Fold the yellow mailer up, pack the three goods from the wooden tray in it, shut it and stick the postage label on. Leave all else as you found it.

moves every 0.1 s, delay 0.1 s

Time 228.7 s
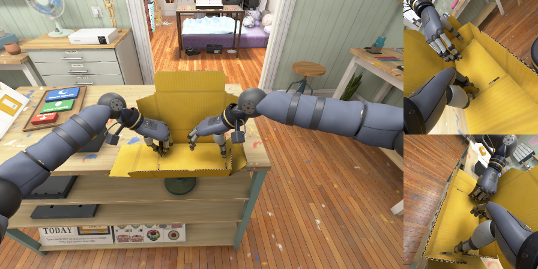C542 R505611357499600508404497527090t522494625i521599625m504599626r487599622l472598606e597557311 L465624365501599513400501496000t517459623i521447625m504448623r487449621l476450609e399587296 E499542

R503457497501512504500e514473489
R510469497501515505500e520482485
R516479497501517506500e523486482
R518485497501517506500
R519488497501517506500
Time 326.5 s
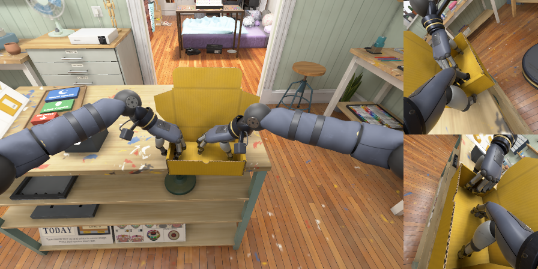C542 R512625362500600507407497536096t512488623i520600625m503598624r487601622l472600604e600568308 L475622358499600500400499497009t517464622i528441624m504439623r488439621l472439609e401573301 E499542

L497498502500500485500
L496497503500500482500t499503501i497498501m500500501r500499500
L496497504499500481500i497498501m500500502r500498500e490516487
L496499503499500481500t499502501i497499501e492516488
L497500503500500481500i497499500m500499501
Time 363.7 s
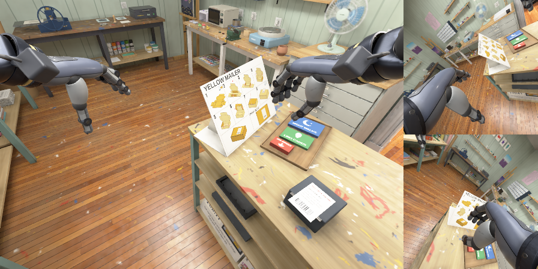C542 R547559337490598518455479587040t515519624i521574625m504575625r487575622l472576609e631547272 L451559334508598519462521410096t515512623i521394624m504394626r487393621l472396602e371545262 E499542

B542500500
B533500500
B522500500
B511500500
B503500498
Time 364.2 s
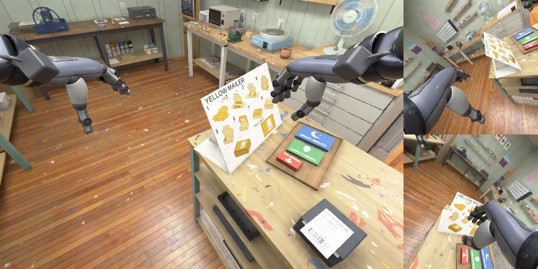C543 R547559337490598518455479587040t515519624i521574625m504575625r487575622l472576609e631547274 L451559333508598519462521410096t515512623i521394624m504394626r487393621l472396602e371544264 E499542

B500500492
B500500484
B500500476
R502501502 L502501503 B500500468
B500500460
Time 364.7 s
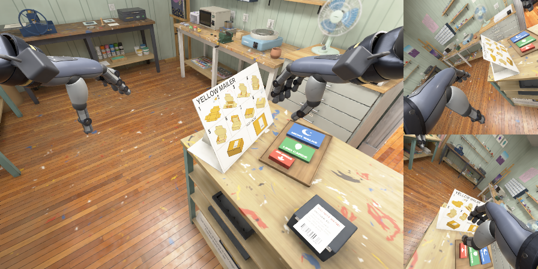C542 R547559337490598519455479587040t515519624i521574625m504575625r487575622l472576609e630547277 L451559334508598519462521410096t515512623i521394624m504394626r487393621l472396602e371545264 E499542

L501499499 B500500453
R501499498 B499500447
B499500441
L501500500 B500500435
B501500430
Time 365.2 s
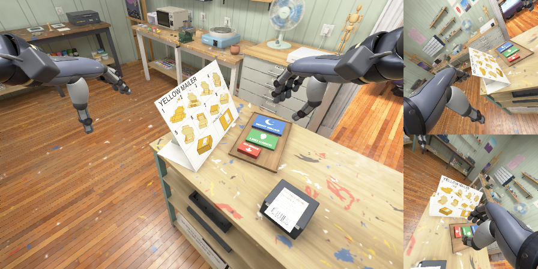C542 R547559337490598519455479587040t515519624i521574625m504575625r487575622l472576609e631547276 L451559334508598519462521410096t515512623i521394624m504394626r487393621l472396602e371545266 E499542

B500500426
R501500500 B500500423
B500500420
B500500418
B500500416
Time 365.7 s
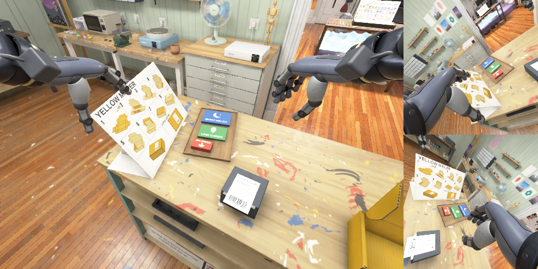C542 R547559337490598519455479587040t515519624i521574625m504575625r487575622l472576609e629547279 L452559334508598519462521410096t515512623i521394624m504394626r487393621l472396602e370545262 E499542

B500500415
B500500416
B500500417
R500500499 B500500419
B500500421
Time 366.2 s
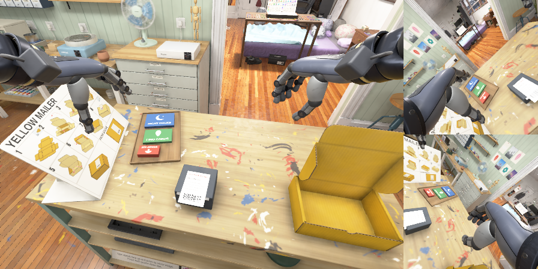C542 R547559337490598519455479587040t515519624i521574625m504575625r487575622l472576609e629547279 L452559334508598519462521410096t515512623i521394624m504394626r487393621l472396602e370545262 E499542

B500500425
B500500429
B500500434
B500500439
B500500445
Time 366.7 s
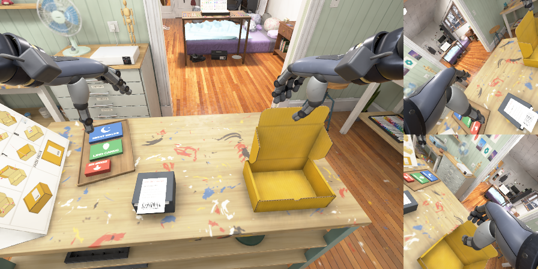C542 R547559337490598519455479587040t515519624i521574625m504575625r487575622l472576609e629547278 L452559334508598519462521410096t515512623i521394624m504394626r487393621l472396602e370544263 E499542

B500500451
R499500500 B500500458
B500500466
R498500500 B500500474
L498500499 B500500481
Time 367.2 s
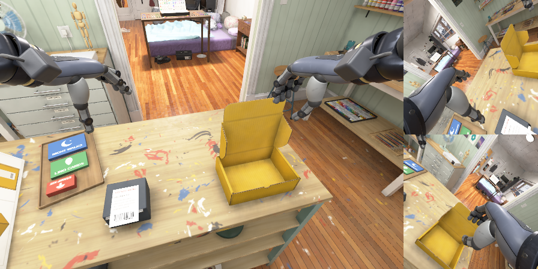C542 R547559337490598519455479587040t515519624i521574625m504575625r487575622l472576609e630547277 L452559334508598519462521410096t515512623i521394624m504394626r487393621l472396602e371544264 E499542

B500500489
R499499500
hold
hold
hold
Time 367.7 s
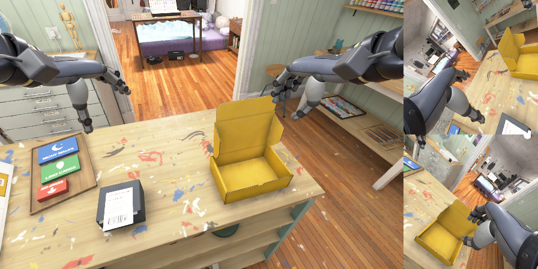C542 R547559337490598519455479587040t515519624i521574625m504575625r487575622l472576609e631547276 L451559334508598519462521410096t515512623i521394624m504394626r487393621l472396602e371545265 E499542

hold
hold
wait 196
R515515504499497499500 L484511509499495500500
R531530508498493498500 L468522517498491500500
R538537510498492498500 L462527520497489500500
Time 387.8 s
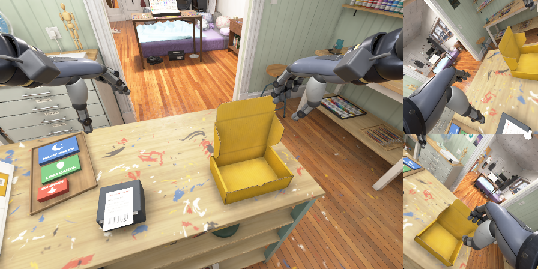C542 R549561338491598518454480586040t515519624i521574625m504575625r487575622l472577609e632549274 L449561335508598519464520409096t515512623i521394624m504394626r487393621l472396602e371546264 E499542

R537536510498492499500 L463527521498489500500
R537536509497492499500 L462527521498489500500
R537536510497492498500 L462527521498489500500
R537536510498492498500 L462527521498489500500
R537536510498491498500 L462527521498489500500
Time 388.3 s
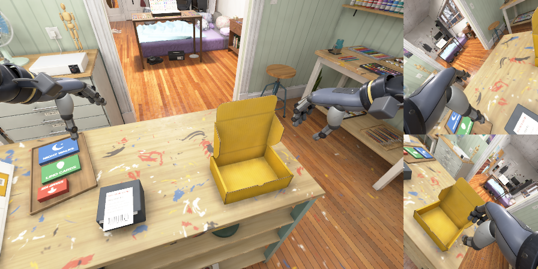C542 R569581343492599512440486579040t515519624i521574625m504575625r487575622l472577609e638556260 L428575346505599515484516403096t515512623i521394624m504394626r487393621l472396602e368552258 E499542

R537536510498491498500 L462527520498489500500
R536536510498492498500 L462527520498489500500
R536536510498492498500 L462526521498489500500e501503502
R536536509498492497500 L462526521498489500500e502501505
R537536509498492497500 L463526521498489500500
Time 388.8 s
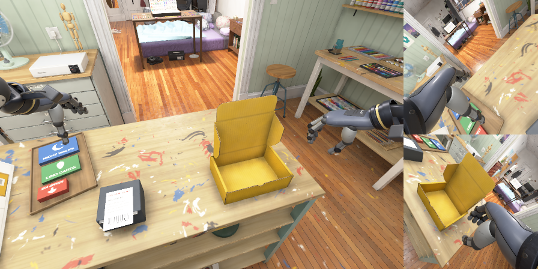C542 R589601349493600506428491569040t515519624i521574625m504575625r487575622l472577609e639559257 L407590357502599512504512401096t515512623i521394624m504394626r487393621l472396602e367555257 E499542

R534533509498492498500e497505511 L463527521498489500500
R521521506499495499500e498500508 L462527520498489500500
R507507502e499500503 L462527520498489500500
L461526520498489501500
L461526520498489501500
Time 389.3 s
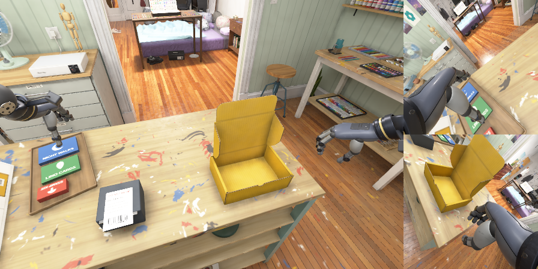C542 R602614352495600503421494561040t515519624i521574625m504575625r487575622l472577609e637561261 L386605367501600507524507403096t515512623i521394624m504394626r487393621l472396602e369558262 E499542

R500500500 L462527521498489500500
L463527522498489500500
L463527521498489500500
L463526520498489501500
L465524520498489501500
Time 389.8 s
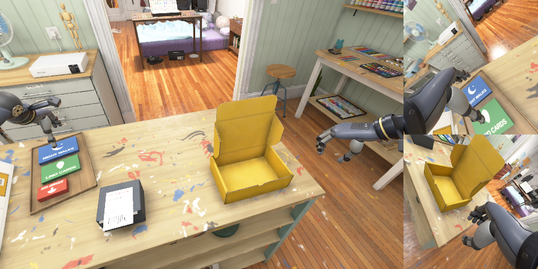C542 R602614352496600503421495562040t515519624i521574625m504575625r487575622l472577609e637561261 L366619378501600502543502410096t515512623i521394624m504394626r487393621l472396602e375562274 E499542

L467522519499490500500
L477516514499493500500
L491507506
L499501501
L499499499501500501500
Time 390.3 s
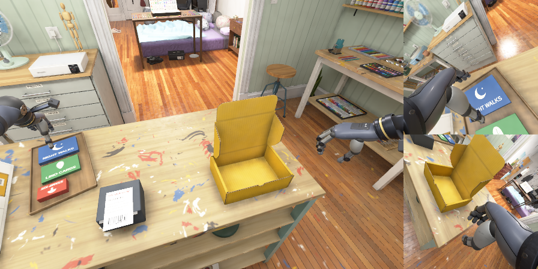C542 R602614352496600503421495562040t515519624i521574625m504575625r487575622l472577609e637561260 L352629385501600499556499417096t515512623i521394624m504394626r487393621l472396602e387568288 E499542

hold
hold
hold
hold
R501500500 L502499501
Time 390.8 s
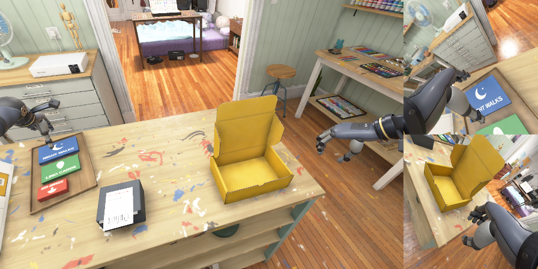C542 R602614352496600503421495562040t515519624i521574625m504575625r487575622l472577609e637561261 L352629385500600500556500417096t515512623i521394624m504394626r487393621l472396602e386568288 E499542

hold
hold
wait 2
Lt500501500i500499500
Lt501507497i500492496m500496497r500498499
Lt500515492i500485491m500487492r500491495l499495497
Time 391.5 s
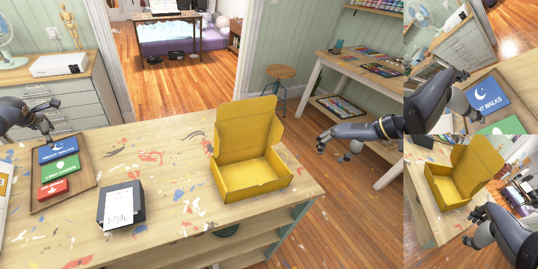C542 R602614352496600503421495562040t515519624i521574625m504575625r487575622l472577609e637561261 L352629386500600500556500417096t515512623i521394624m504394626r487393621l472396602e386568289 E499542

Lt500519487i500480486m500484489r500483489l499491494
Lt502517486i500481485m500484488r500482487l498484486
Lt501511491m500488491r500489491l498484485
Lt499505495m500492493r500491493
Lt499502498l499494493
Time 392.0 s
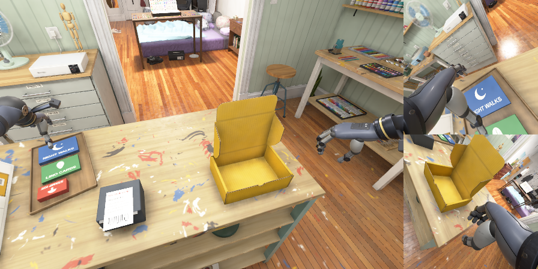C542 R602614352496600503421495562040t515519624i521574625m504575625r487575622l472577609e637561261 L352629386500600500556500417096t516535608i521372609m504374612r487374608l470382591e386568289 E499542

Lt499500499l500497496
L500501500t500498501i500502501m500501501r500502501l501500500
L500504499t500493505i500505503m500503502
L500506499t500496505i500505504m500504504r500505504l501502503
L500506500m500504503
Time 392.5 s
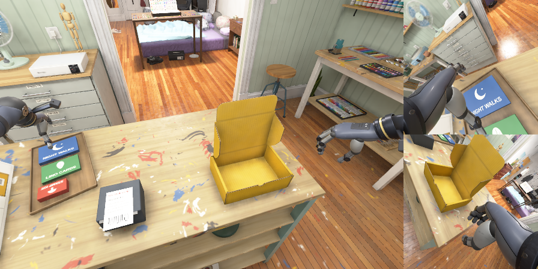C542 R602614352496600503421495562040t515519624i521574625m504575625r487575622l472577609e637561261 L352629386500600500556500417096t515534608i521372608m504371609r487371606l470377586e386568289 E499542

L500505500t500499502i500503503m500504504r500504504l501504504
L500505500t500497502i500503503m500504503r500503503
L500506500i500504504m500504504r500505504l501503503
L501506500t500497502i500504503m500504503l501502503
L500506500t500497502i500506504m500505504r500505504l500503503
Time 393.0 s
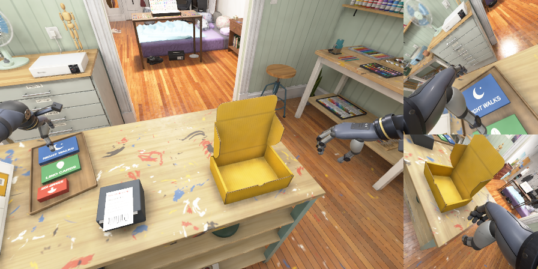C542 R602614352496600503421495562040t515519624i521574625m504575625r487575622l472577609e637561261 L352633386500600500556500417096t515529613i521378614m504377615r487377611l471381591e387570289 E499542

L500505500m500504503l500504504
L500505499t500497502i500505504m500505504r500505504l500505504
L500505499t500497502r500504502
L500506499t500496502i500505503m500505503r500505503l500504503
L500506500t500496502
